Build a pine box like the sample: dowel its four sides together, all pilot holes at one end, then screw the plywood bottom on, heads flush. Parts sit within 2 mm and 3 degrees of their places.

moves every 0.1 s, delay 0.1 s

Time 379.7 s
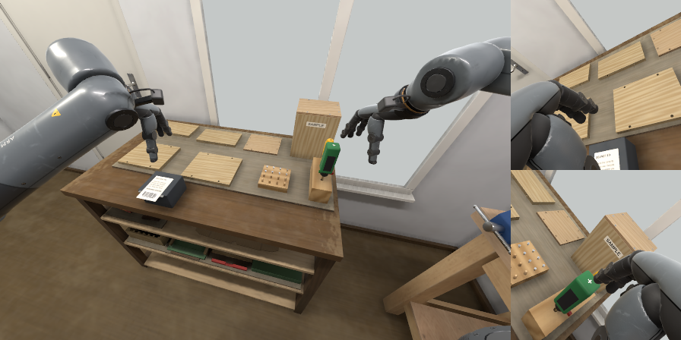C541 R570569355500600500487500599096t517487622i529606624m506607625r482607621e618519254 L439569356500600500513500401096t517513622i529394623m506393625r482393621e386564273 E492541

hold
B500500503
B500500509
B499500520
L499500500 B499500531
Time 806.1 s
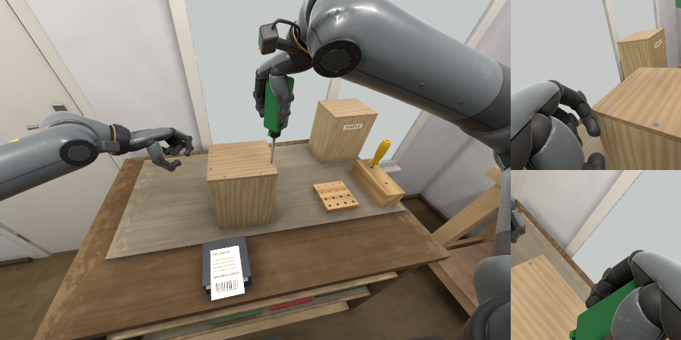C543 R510547346498600503457496590034t502519621i525566623m506573624r485576621e602539303 L454582348546588504460526412008t517470607i525436609m506456575r487460566e375549249 E492543

hold
hold
R500507502
R500499501
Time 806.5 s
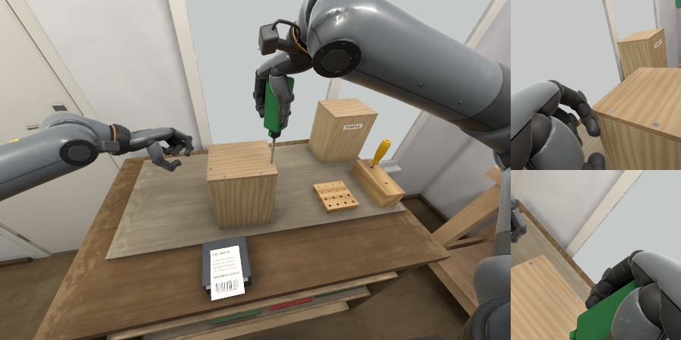C543 R510547346498600503457497590034t501519621i525565623m506573624r485576621e602539303 L454582348546588504460526412008t517470607i525436609m506456575r487460566e375549249 E492543

R500490501
R501481499
R506480498t515548480i498477491
R513486500500502500500e507493492
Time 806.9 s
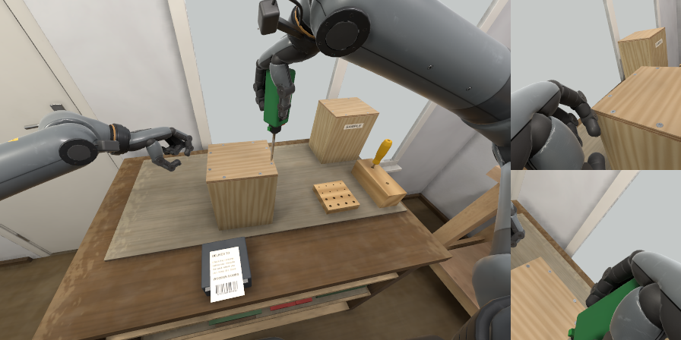C543 R510542345498600501458498591035t506519622i525567624m506574624r485576621e601537302 L454582348546588504460525412008t517470607i525436609m506456575r487460566e375549247 E492543

R526499505500504500500
R539510509500505500500
R547516509500505500500
R550517509500505500500t513548481
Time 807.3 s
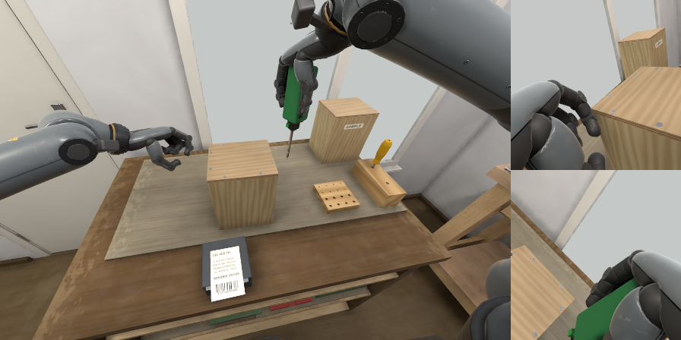C543 R523543348498600501464498593035t506519622i525567624m506573624r485576621e608536296 L454582348547588504460525412008t517470607i525436609m506456575r487460566e375549247 E492543

R551517508500505500500
R549517508500505499500
R549517509500505499500t512548481
R550517510500506500500
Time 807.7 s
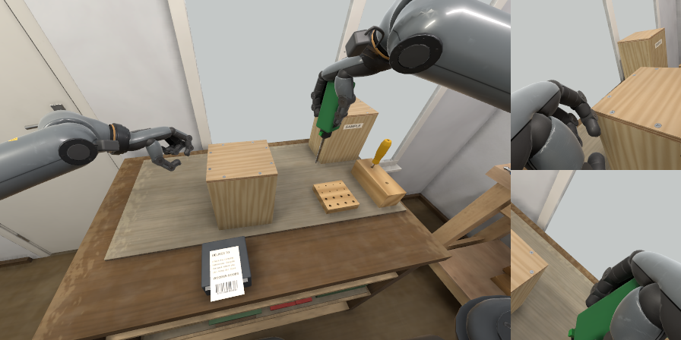C543 R544551352498600501471498596035t505519622i525567624m506574624r485576621e619535277 L454582348547588504460525412008t517470607i525436609m506456575r487460566e375549248 E492543

R550517510500506500500
R549517509501505499500
R550517509501505499500
R550517509500506500500
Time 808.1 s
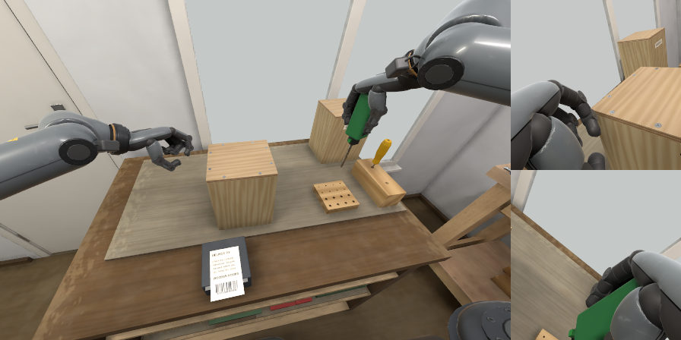C543 R566559356498600502478498598035t504519622i525567624m506574624r485576621e621525257 L454582348546588504460525412008t517470607i525436609m506456575r487460566e375549248 E492543

R550517509500506500500
R550517510500506499500t512548481e499496490
R550518510500506499500
R549517510500505500500
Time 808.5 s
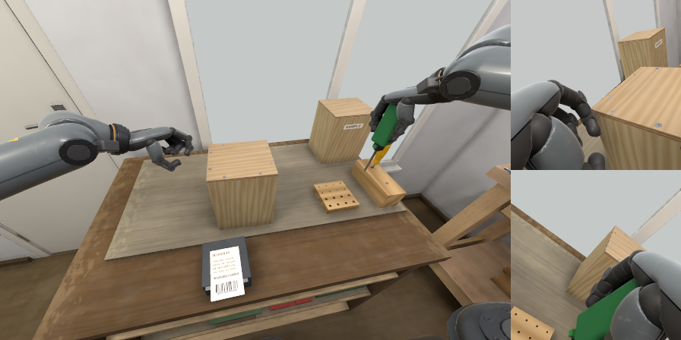C543 R588567360498600501487498599034t504520622i525567624m506574624r485576621e619520249 L454582348546588504460525412008t517470607i525436609m506456575r487460566e375549248 E492543

R550517509500505499500
R549517509500506499500t511547481
R542518508500505499500
R535517506500504499500
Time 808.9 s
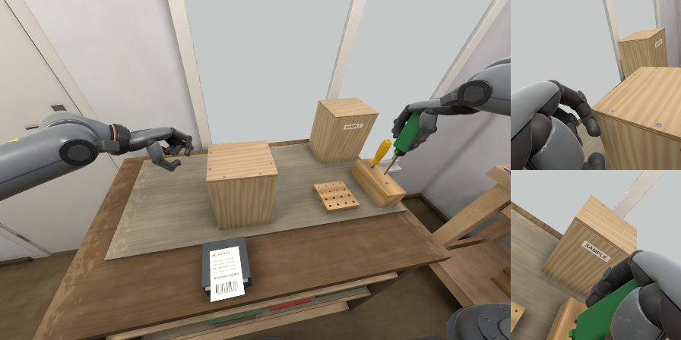C543 R609575365498600501495499600034t503520622i525567624m506574624r485576621e620521250 L454582348546588504460525412008t517470607i525436609m506456575r487460566e375549248 E492543

R520517503
R507515501501501500500
R500508500
R499502499
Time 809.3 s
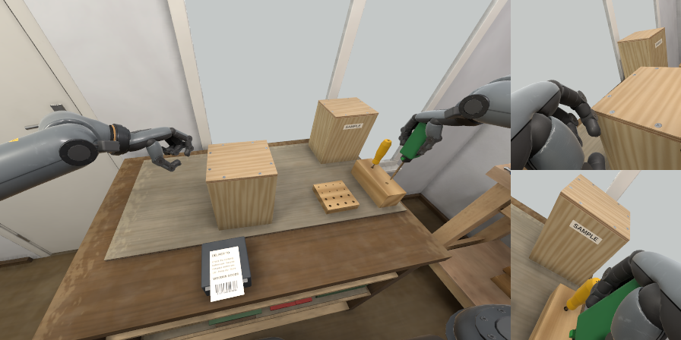C543 R617582366498600502497498600034t503520621i525567624m506574624r485576621e620522252 L454582348546588504460525412008t517470607i525436609m506456575r487460566e375549248 E492543

hold
hold
R499503501
R499507502
R499508501
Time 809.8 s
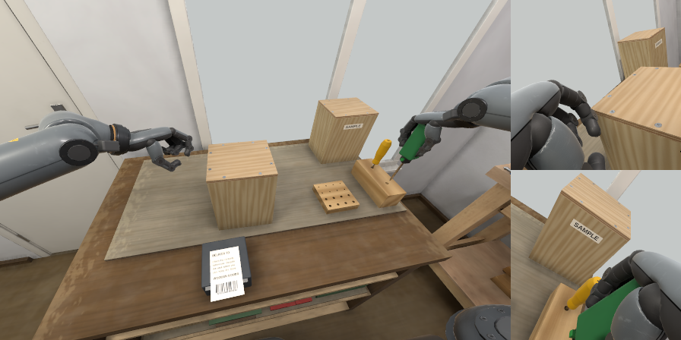C543 R617583366498600502497498600034t503520621i525567624m506574624r485576621e621523252 L454582348546588504460525412008t517470607i525436609m506456575r487460566e375549248 E492543

R499506500
R499506499
R499507499
R500511500
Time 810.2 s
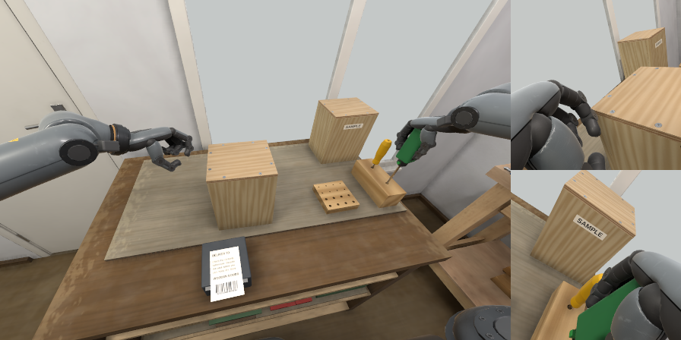C543 R617587367498600502497498600034t503520621i525567624m506574624r485576621e621523253 L454582348546588504460525412008t517470607i525436609m506456575r487460566e375549248 E492543

R500515500
R500519499t511547481
R499521499
R500519499
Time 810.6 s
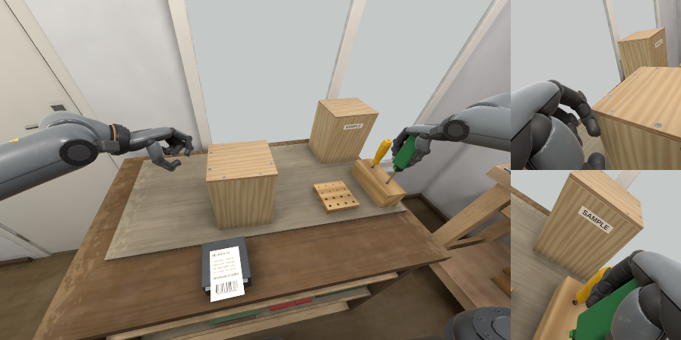C543 R617593367498600502497498600034t503520621i525566624m506574624r485576621e621525254 L454582348546588504460525412008t517470607i525436609m506456575r487460566e375549248 E492543

R500516500
R500511500
R500507499
R499503499
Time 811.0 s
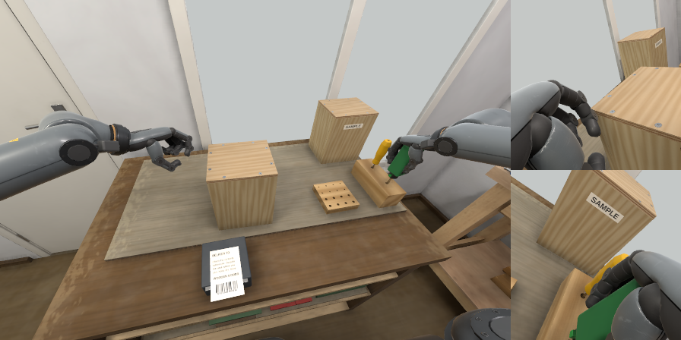C543 R617601367498600502497498600034t502520621i525566624m506574624r485577621e622527256 L454582348546588504460525412008t517470607i525436609m506456575r487460566e375549248 E492543

R499501499
R500500499
hold
hold
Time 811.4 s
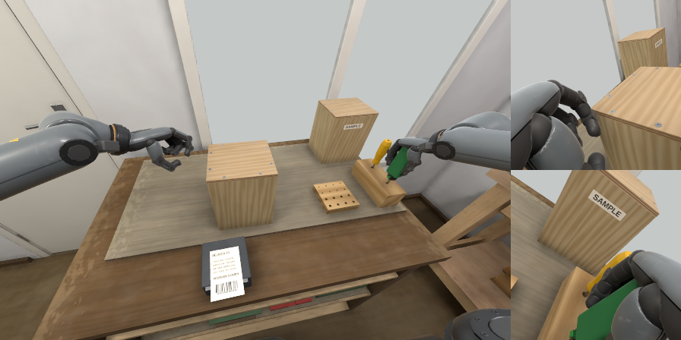C543 R617602367498600502497498600034t502520621i525566624m506574624r485577621e622527256 L454582348546588504460525412008t517470607i525436609m506456575r487460566e375549248 E492543

hold
hold
Rt505526494i499489496m500492498r501496499
R500498499t500499500i500499500m500499500r500499500
Ri500501500m500501500r500501500
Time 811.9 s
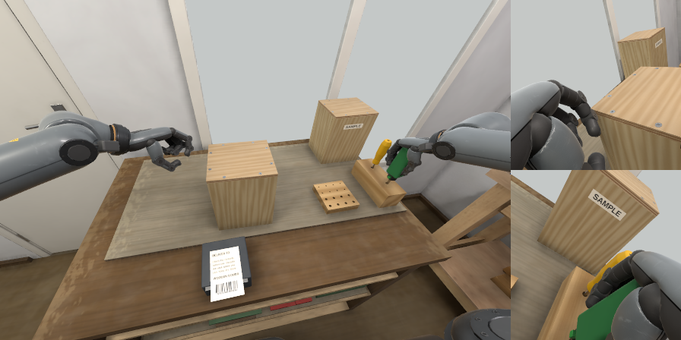C543 R617602367498600502497498600035t502519621i525566624m506574624r485577621e622527256 L454582348546588504460525412008t517470607i525436609m506456575r487460566e375549248 E492543

Rt500499500i500502500m500502500r500502500
R499498499t500499500i500502500m500502500r500503500
R499497499i500502500m500502500r500503500 L498499499
R500491499t506493500i501509500m500508500r499508500 L492496496
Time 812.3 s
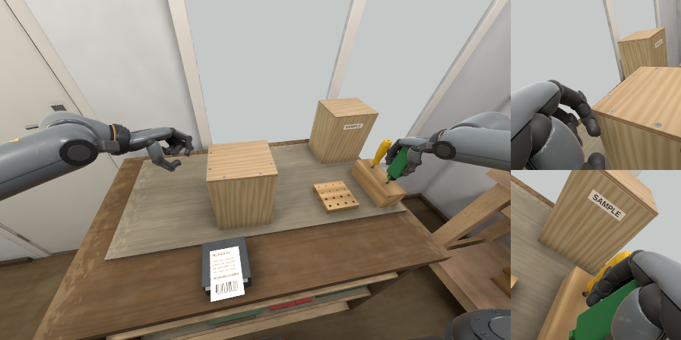C543 R617602367498600502497498600040t502516621i526569624m506576624r484580621e622527256 L454582348546588504459525412008t517470607i525436609m506456575r487460566e375549248 E492543

R500483499t511490501i501512501m500511500r499513499 L485493492
R499473500t512493502i501511501m500508500r499508500 L481491490
R499465500t509498501m500502500r500501500 L481491490
R500458500t505502501m500498500r500496500 L481491491
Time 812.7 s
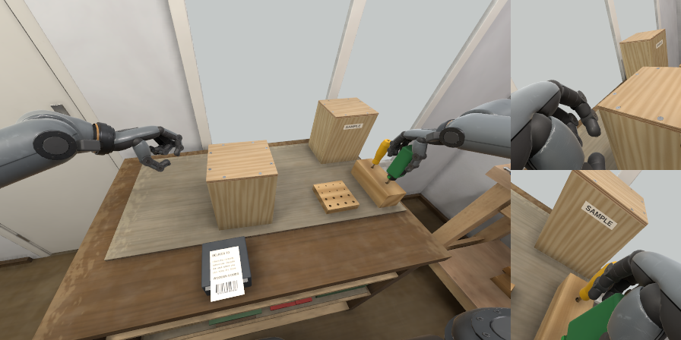C543 R617593367499600502497498600060t513508623i527581625m506586624r484590621e621525255 L448579345547588504460525412008t517470607i525436609m506456575r487460566e375545243 E492543

R500455499m500497500r500495500 L481492491
R498461497r500495500 L481492491
R494470494 L482492491
R487480489 L489495494
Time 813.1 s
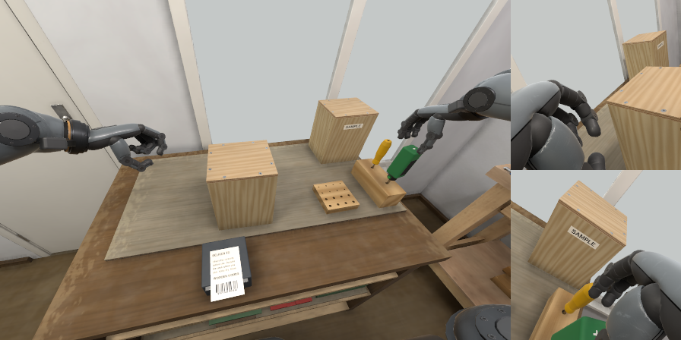C543 R616576366498600502497498600057t516510623i527582625m506583624r484585621e620522251 L440576341547588504460526412008t517470607i525436609m506456575r487460566e375539235 E492543

R478488482
R471491476 L500500500
R466492471
R463492468
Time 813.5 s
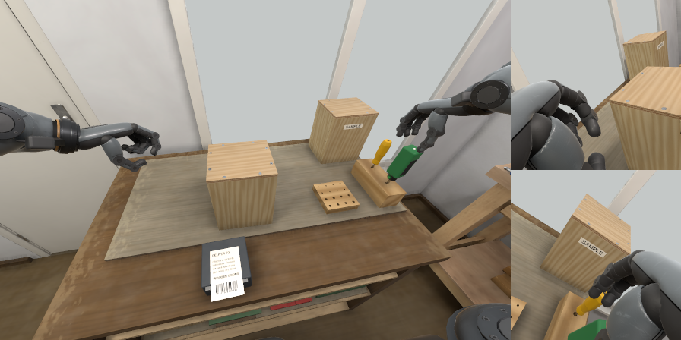C543 R606571357499600502497498600056t516510623i527582625m506583624r484583621e617516244 L438575340547588504460525412008t517470607i525436609m506456575r487460566e376536233 E492543

R466492470e489490474
R479495482
hold
hold
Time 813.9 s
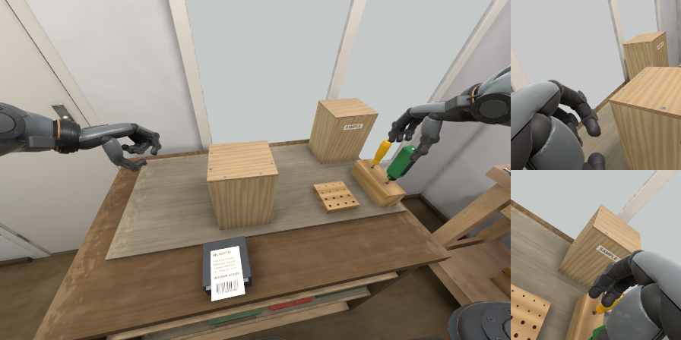C543 R595568347499600503497497600056t516510623i527582625m506583624r484583621e613511234 L438575340547588504460525412008t517470607i525436609m506456575r487460566e376537234 E492543

hold
R500500500
hold
L498500499
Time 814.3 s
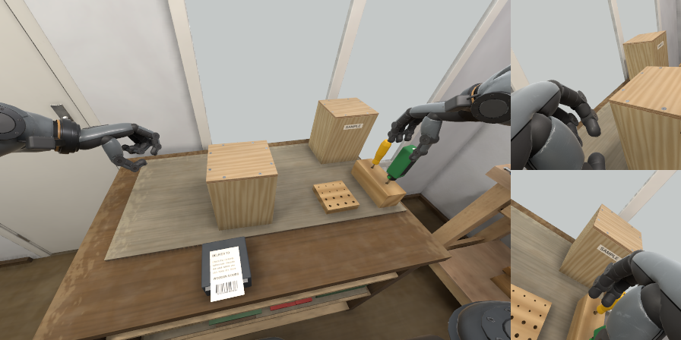C543 R594568347498600502497498600056t516510623i527582625m506583624r484583621e612511234 L438575340546588504460525412008t517470607i525436609m506456575r487460566e376537233 E492543

R500500499
hold
hold
L500499499
hold
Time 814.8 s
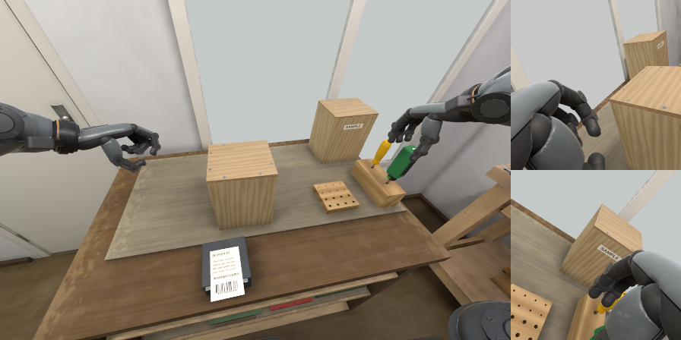C543 R594568347498600502497498600056t516510623i527582625m506583624r484583621e612511233 L438575340546588504460525412008t517470607i525436609m506456575r487460566e376536233 E492543

hold
hold
hold
hold
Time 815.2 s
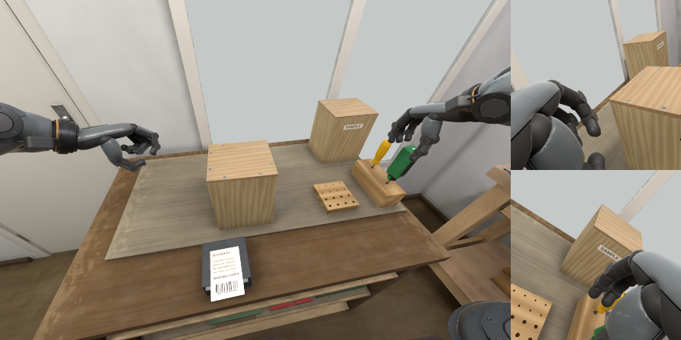C543 R594568347498600502497498600056t516510623i527582625m506583624r484583621e612511234 L438575340546588504460525412008t517470607i525436609m506456575r487460566e376536233 E492543

hold
L500500500
hold
hold
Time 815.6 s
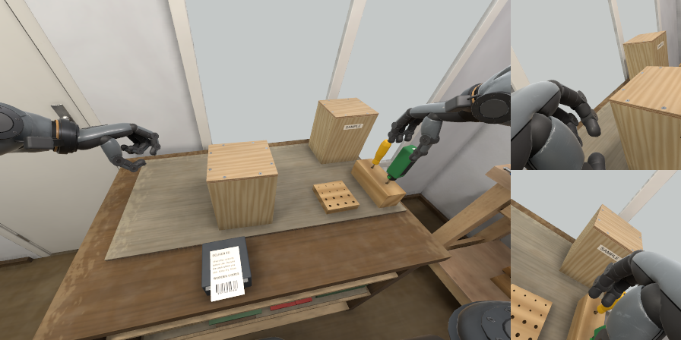C543 R594568347498600502497498600056t516510623i527582625m506583624r484583621e612511234 L438575340546588504460525412008t517470607i525436609m506456575r487460566e376536233 E492543

done
